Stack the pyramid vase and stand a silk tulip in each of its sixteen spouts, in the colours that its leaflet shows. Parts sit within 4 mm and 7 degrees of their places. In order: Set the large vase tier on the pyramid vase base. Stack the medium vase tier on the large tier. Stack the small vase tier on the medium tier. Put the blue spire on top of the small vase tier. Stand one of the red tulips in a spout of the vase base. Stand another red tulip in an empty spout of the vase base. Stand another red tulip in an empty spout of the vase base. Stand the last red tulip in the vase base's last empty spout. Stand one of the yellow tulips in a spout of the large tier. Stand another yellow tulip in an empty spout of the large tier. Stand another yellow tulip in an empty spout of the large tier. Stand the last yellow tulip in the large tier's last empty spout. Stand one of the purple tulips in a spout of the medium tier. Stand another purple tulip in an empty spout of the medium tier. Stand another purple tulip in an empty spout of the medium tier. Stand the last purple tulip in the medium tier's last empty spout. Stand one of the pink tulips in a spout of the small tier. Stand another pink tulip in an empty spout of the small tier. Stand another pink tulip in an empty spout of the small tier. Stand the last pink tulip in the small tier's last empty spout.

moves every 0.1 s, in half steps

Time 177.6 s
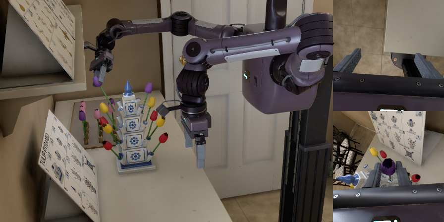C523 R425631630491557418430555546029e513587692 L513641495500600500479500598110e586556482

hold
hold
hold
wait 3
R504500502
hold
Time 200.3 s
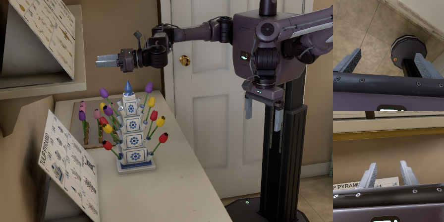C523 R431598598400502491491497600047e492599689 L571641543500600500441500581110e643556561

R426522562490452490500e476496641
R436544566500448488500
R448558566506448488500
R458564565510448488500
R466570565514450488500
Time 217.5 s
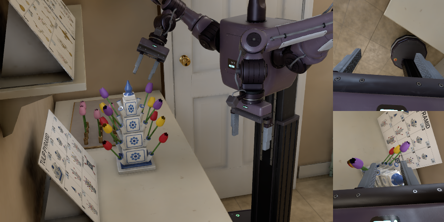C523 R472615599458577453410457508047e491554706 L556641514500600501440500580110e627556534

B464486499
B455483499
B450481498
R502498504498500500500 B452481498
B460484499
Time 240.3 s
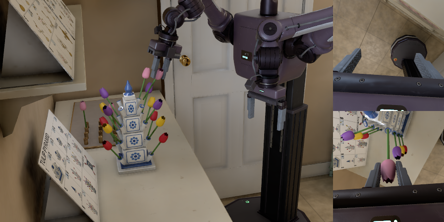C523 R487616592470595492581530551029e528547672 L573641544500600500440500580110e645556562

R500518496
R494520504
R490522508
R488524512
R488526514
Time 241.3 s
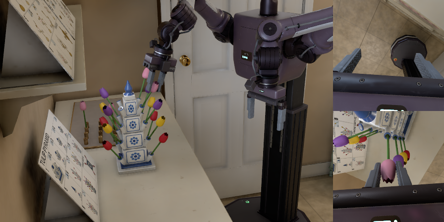C523 R482628594470595490580530551029e520552675 L573641544500600500440500580110e645556562

hold
hold
hold
R498502506500500500518
hold
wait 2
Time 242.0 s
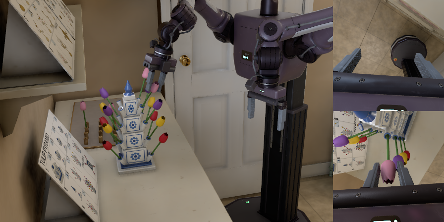C523 R481628595470595490580530551042e520552675 L573641544500600500440500580110e645556562

hold
hold
R506488504
R510476506e512490498
R512460508e518484501
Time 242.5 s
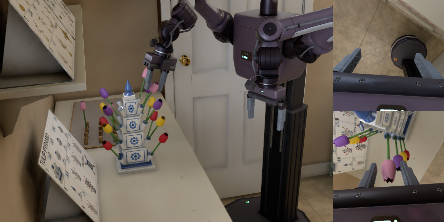C523 R482626595470595490580531551047e521550675 L573641544500600500440500580110e645556562

R516446510e522480503
R512442516498498500500e516480512
R499450524496496502500e505482526
R475458539492488504500e488482550
R450462552486476510500e469482585
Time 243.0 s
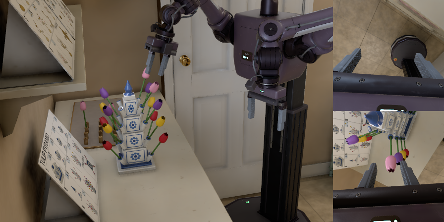C523 R482612599469594486577534554047e523544684 L573641544500600500440500580110e645556562

R426468564483468519500e447500612
R408478575481462527500e434522628
R400490575483458533500e434544634
R398500573485458538500e442564630
R400514571487458544500e452584628
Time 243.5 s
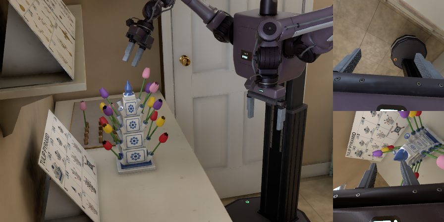C523 R457608618456579458541560569047e507551720 L573641544500600500440500580110e645556562

R404526571490460550500e458608623
R408534573494464554500e469622613
R414544573498470556500e491616600
R422552572502474556500e509604588
R432560570506478556500e518596573
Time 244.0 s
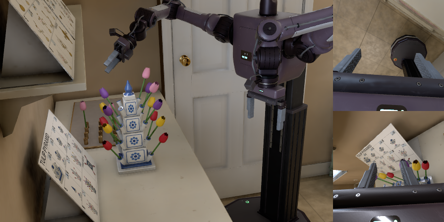C523 R432619638440551438484569571047e502582751 L573641544500600500440500580110e645556562

R440566572508482556500e524582559
R444574574510484556500e523566545
R450578578512488556500e519552533
R458584579514492554500e510538516
R462586579514494550500e498530500 Le494502498
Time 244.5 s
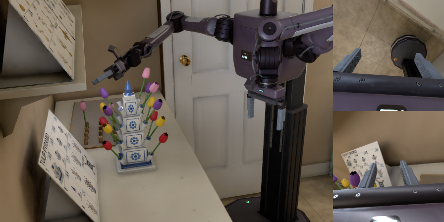C523 R416640659429524434446542573047e509599763 L573641544500600500440500580110e645556562

R466586577513496546500e487526482
R472590579513500542500e475528469
R474590579513502540500e469538457
R478582573513502534500e471548455
R482572565511504524500e479550459
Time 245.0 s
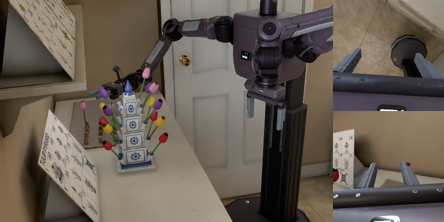C523 R407665681424505435436508576047e504608756 L573641544500600500440500580110e645556562

R486560552506504514500e485548464
R487542536504504508500
R491526520
R492512508
R496504500500502500500
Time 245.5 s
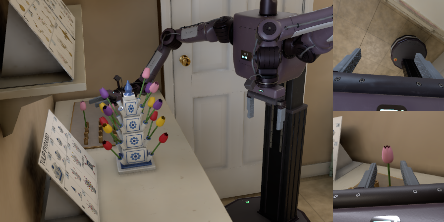C523 R404676690422502437437500578047e502617750 L573641544500600500440500580110e645556562

hold
R502498500
hold
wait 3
R504496496
hold
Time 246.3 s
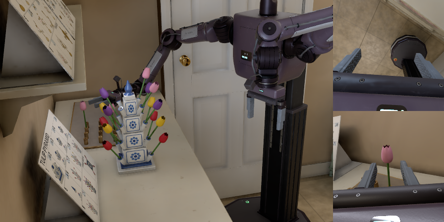C523 R403677689422502438438500578047e501617749 L573641544500600500440500580110e645556562

hold
R500494494
R494492488
R483494481
R473498475502502500500
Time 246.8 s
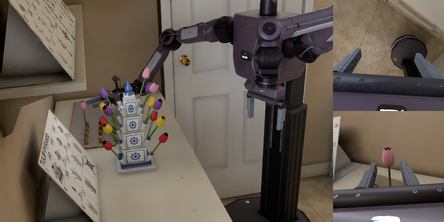C523 R401676687422502438438500578047e501618748 L573641544500600500440500580110e645556562

R469498471
R469498473500500500479
R479498483
R492498492
R500496498
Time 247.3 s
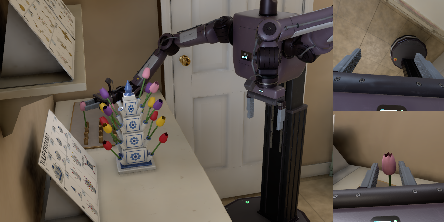C523 R394676681422502438438500579034e498621741 L573641544500600500440500580110e645556562

hold
hold
hold
hold
hold
R502484500
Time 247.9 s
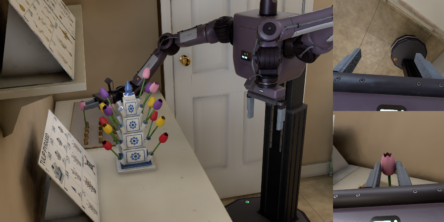C523 R394676681421502438438500579029e498621741 L573641544500600500440500580110e645556562

R502466500
R504442500
R506420496
R514406486496496500500e511446538
R525402471490490498500
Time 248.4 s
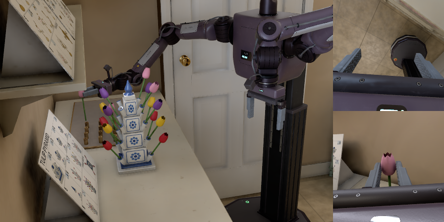C523 R395656679423501437437502577029e500610750 L573641544500600500440500580110e645556562

R539400453480478495500
R556404440472468491500
R574416436466458489500
R586432439462450485500
R595448455463444481500
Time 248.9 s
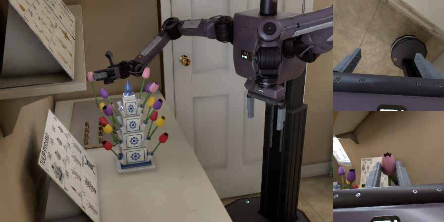C523 R414634663450486415416530545029e504605757 L573641544500600500440500580110e645556562

R595458473469444481500
R584462491476448485500
R572464504482456487500
R556464508490466488500
R540466511494474492500
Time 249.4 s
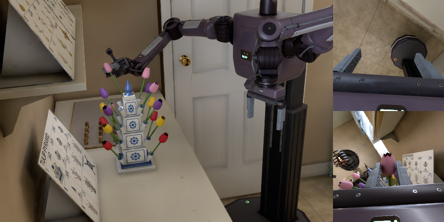C523 R433624662484474405412547502029e505606759 L573641544500600500440500580110e645556562

R524474507496486496500
R512486502
R506490500500498502500
R504496500
hold
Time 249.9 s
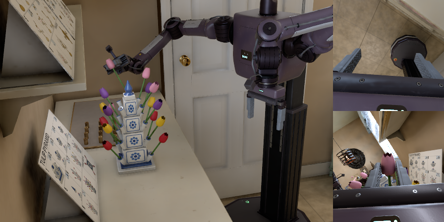C523 R435622662488474404412547498029e506605759 L573641544500600500440500580110e645556562

hold
R500494486
R497490470498500500500e481500479
R493486452e475498471
R490486440e473500465
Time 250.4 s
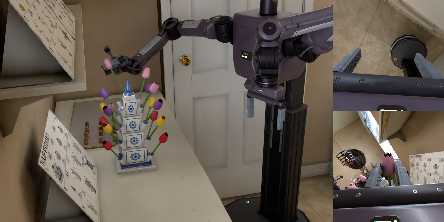C523 R433620654488473405412547497029e503605756 L573641544500600500440500580110e645556562

R490484434500502500500
R490484434
R490482434
R490484436
R490484440
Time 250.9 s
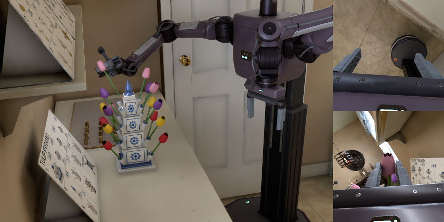C523 R429616636488473405412547498029e497606745 L573641544500600500440500580110e645556562

R492486448
R497490464
R499494482
hold
hold
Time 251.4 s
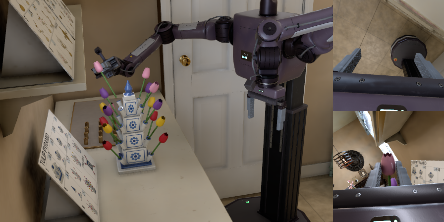C523 R428614629488473405412547498029e495606739 L573641544500600500440500580110e645556562

R502498502
hold
R504500498
R508508496
R514518494500498498500
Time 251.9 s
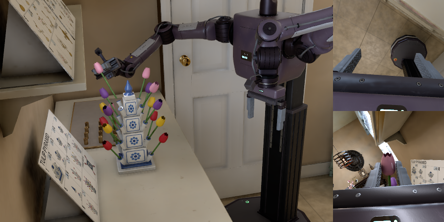C523 R428616628488473405412547498029e494606739 L573641544500600500440500580110e645556562

R518526493
R520528491
R520528491
R518528491
R514520494
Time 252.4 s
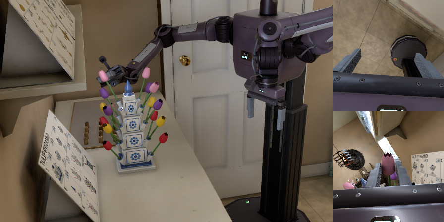C523 R433624626488473404412548497029e494609738 L573641544500600500440500580110e645556562

R510512496
R506504498
R506502500502500500500
R504502500
hold
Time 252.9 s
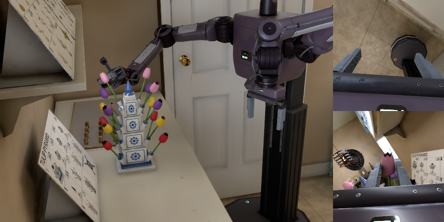C523 R433625626488473405412548498029e494610737 L573641544500600500440500580110e645556562

R504502500500500500518
hold
hold
hold
hold
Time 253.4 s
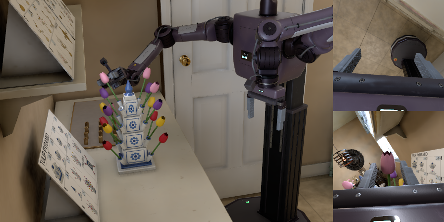C523 R433625625488473405412548498047e494610737 L573641544500600500440500580110e645556562

hold
hold
R504500514e498494496
R505506528e502496508
R507508544
R512516554500500502500
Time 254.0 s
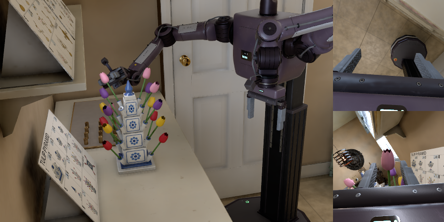C523 R434627631488473404412548498047e495609741 L573641544500600500440500580110e645556562

R524526549502506502500
R533538543502516504500
R539550543506536508500
R539562547510554512500
R538566551514564514500
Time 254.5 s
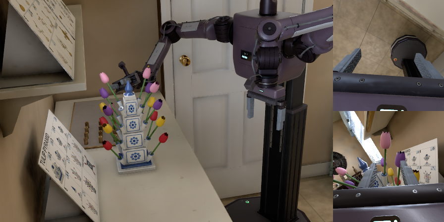C523 R442639644464476410412542524047e502608754 L573641544500600500440500580110e645556562

R534568551520568513500
R526566549524566511500
R522566551526566509500
R520566553528564505500e491556466
R518562551528560501500e501574466
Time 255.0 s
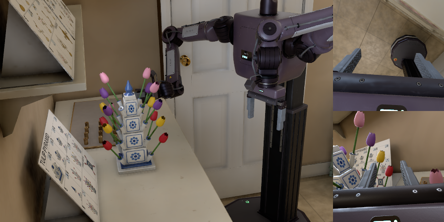C523 R449658658418489444443522579047e503617753 L573641544500600500440500580110e645556562

R513548542524546499500e507570472
R509534530516532500500e522568487
R503524526512526500500e536570501
R501524526514524498500e544570505
R499524526514524498500e546566501
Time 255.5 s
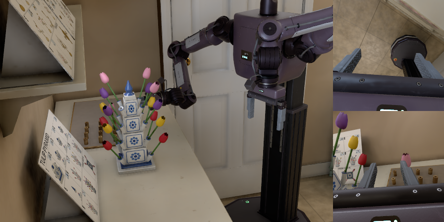C523 R451668667404498472472507596047e511636751 L573641544500600500440500580110e645556562

R497524528512522498500e544560497
R489524526510516498500e534542497
R481524525506512498500e524526499
R473518519e516514502
R466512511e510508502
